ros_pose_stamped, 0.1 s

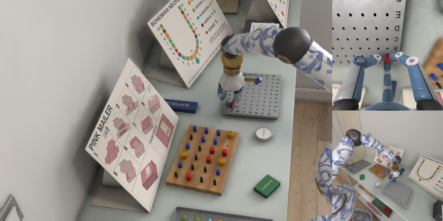R 423 -348 857, 0 -1 -100, 74 67 -1, 12, tips 0 -14 146, 12 6 146, -12 6 146. Camera 641 924 2017, 1 -74 -67, -99 7 -10
pose: {position: {x: 0.4231, y: -0.3484, z: 0.8568}, orientation: {x: 0.406, y: 0.914, z: -0.005, w: 0.003}}
gripper: {position: 0.0116}
thumb: {thumb_x: 0.0000, thumb_y: -0.0145, thumb_z: 0.1457}
index: {index_x: 0.0119, index_y: 0.0062, index_z: 0.1462}
middle: {middle_x: -0.0121, middle_y: 0.0061, middle_z: 0.1462}

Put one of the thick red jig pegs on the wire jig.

pose: {position: {x: 0.4231, y: -0.3484, z: 0.8563}, orientation: {x: 0.406, y: 0.914, z: -0.005, w: 0.003}}
gripper: {position: 0.0101}
thumb: {thumb_x: 0.0000, thumb_y: -0.0154, thumb_z: 0.1457}
index: {index_x: 0.0129, index_y: 0.0063, index_z: 0.1462}
middle: {middle_x: -0.0131, middle_y: 0.0062, middle_z: 0.1463}
